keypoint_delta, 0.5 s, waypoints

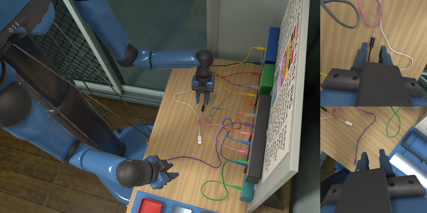R -108 912 238, 42 88 23, 49 0 -87, 28. L 21 1091 605, -8 94 -33, -98 -1 21, 31. Base. Camera 1156, -14 87 47, 99 16 0

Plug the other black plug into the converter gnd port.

R500500500 L502548494498500502497500499 B500500500
